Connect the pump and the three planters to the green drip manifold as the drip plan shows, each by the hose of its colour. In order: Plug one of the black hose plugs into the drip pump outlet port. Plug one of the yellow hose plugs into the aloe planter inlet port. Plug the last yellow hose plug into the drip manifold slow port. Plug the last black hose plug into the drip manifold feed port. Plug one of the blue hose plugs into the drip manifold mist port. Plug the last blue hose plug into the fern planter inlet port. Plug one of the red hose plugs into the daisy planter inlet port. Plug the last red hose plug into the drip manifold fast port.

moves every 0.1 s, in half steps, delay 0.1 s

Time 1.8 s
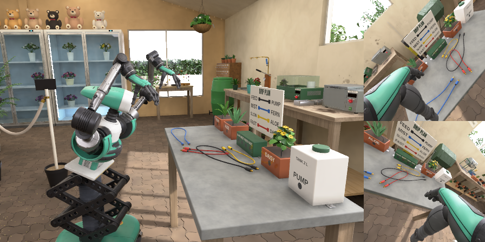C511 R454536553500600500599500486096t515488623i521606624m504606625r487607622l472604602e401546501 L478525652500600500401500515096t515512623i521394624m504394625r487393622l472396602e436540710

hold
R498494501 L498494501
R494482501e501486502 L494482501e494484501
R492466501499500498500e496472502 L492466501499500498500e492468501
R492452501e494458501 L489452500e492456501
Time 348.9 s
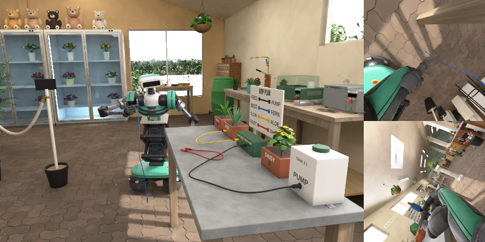C511 R410568767590466474471496404000t518536607i519552609m507545562r489544556l478542550e310593855 L463667804400506495493401515000t565404580i522444584m505443588r488447584l471450573e526626893

R500456500e510458513 L500456500e503446497
R498456501e510460513 L500456500e501448497
R498460501e510462513 L501460502e501450497
R500462500e512462512 L501462502e499450498
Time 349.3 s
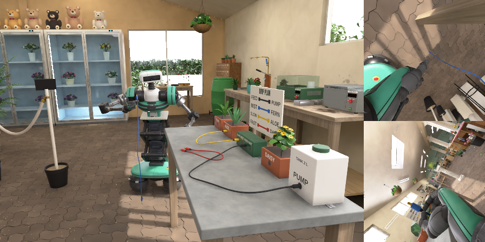C511 R410558767590466474471495405000t518536607i519552609m507545562r489544556l478542550e312584857 L462657804400506495493401515000t565404580i522444584m505443588r488447584l471450573e526616893

R500458500e512460512 L500458500e501448497
R500454500e511460510 L500452500e501448497
R500458500e511462510 L501456502e501450497
R500462500e511464510 L501462502502500499500e499452498
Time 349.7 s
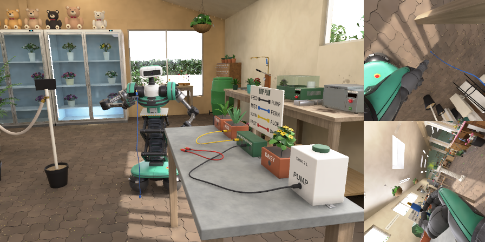C511 R410550767590466474471495405000t518536607i519552609m507545562r489544556l478542550e314576860 L462649804400506495493401515000t565404580i522444584m505443588r488447584l471450573e527605893

R499460498e511464510 L500460500e499452498
R500460500e511464510 L500460500e499452498
R498460501e511464510 L501460502e499450498
R500458500e511464510 L501456502e502450499
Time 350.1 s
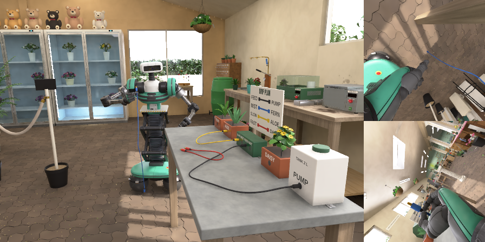C511 R410542766590466474471496405000t518536607i519552609m507545562r489544556l478542550e317569862 L463641804400507495493401514000t565404580i522444584m505443588r488447584l471450573e526595892

R499458498e510464509 L500456500e501450497
R499460498502500499500e511466510 L500458500e501452497
R499460498e511466510 L500460500e501452497
R500460500t503524483e511466510 L501460502e501450497
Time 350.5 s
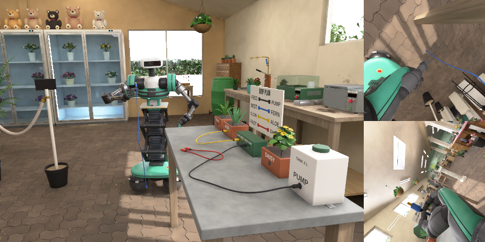C511 R410534766590465474471496404000t518536607i519552609m507545562r489544556l478542550e319562864 L462632804400507495493401515000t565404580i522444584m505443588r488447584l471450573e527585892

R500460500e511466510 L501460502e501450497
R499462498e513468510 L501460502e501450497
R500466500e514474512 L501464502502500499500e500452496
R497472499503502501500e516480513 L500470500e498454494
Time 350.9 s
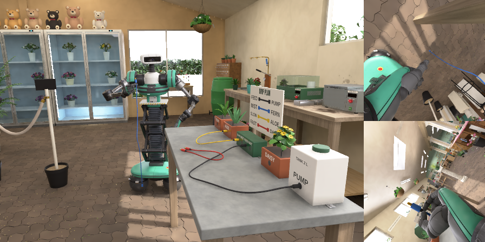C511 R410526766590466474471496404000t517536607i519552609m507545562r489544556l478542550e322556866 L463624804400507495493401514000t565404580i522444584m505443588r488447584l471450573e527575892

R500482500e513488510 L500480500e500466496
R499490498e509496505 L500490500e503478497
Re504502500 Le506492498
hold
